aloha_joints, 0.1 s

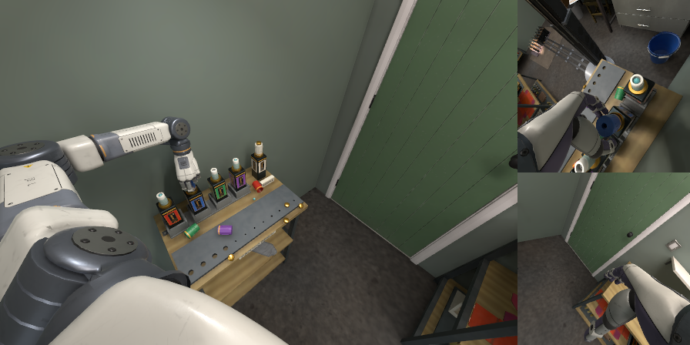R joints -1 142 -33 122 -32 7 163, 427 -456 392, 0 0 -100, 100 0 0, 96, tips 15 -12 123, 21 106 124, 4 106 125, -13 107 122, -28 104 102. L joints 36 84 -47 90 97 -88 -129, 400 548 233, 25 28 -93, 62 69 37, 49, tips 15 -15 124, 24 -79 126, 6 -78 125, -10 -41 61, -22 -39 55. Torso joints 850. Base. Head 32 44. Camera 120 43 765, 61 38 -69, 53 -85 0
[0.635, 1.458, -0.828, 1.566, 1.686, -1.543, -2.250, 0.51, 0.015, -0.015, 0.124, 0.024, -0.079, 0.126, 0.006, -0.078, 0.125, -0.010, -0.041, 0.061, -0.022, -0.039, 0.055, -0.026, 2.472, -0.582, 2.132, -0.565, 0.119, 2.849, 1.00, 0.015, -0.012, 0.123, 0.021, 0.106, 0.124, 0.004, 0.106, 0.125, -0.013, 0.107, 0.122, -0.028, 0.104, 0.102, 0.850, 0.000, 0.000, 0.000, 0.559, 0.768]

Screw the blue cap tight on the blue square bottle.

[0.605, 1.481, -0.814, 1.550, 1.761, -1.417, -1.803, 0.50, 0.015, -0.016, 0.124, 0.024, -0.078, 0.126, 0.006, -0.078, 0.125, -0.010, -0.040, 0.066, -0.022, -0.039, 0.057, -0.026, 2.472, -0.583, 2.133, -0.565, 0.119, 2.849, 1.00, 0.015, -0.012, 0.123, 0.021, 0.106, 0.124, 0.004, 0.106, 0.125, -0.013, 0.107, 0.122, -0.028, 0.104, 0.102, 0.850, 0.000, 0.000, 0.000, 0.558, 0.768]
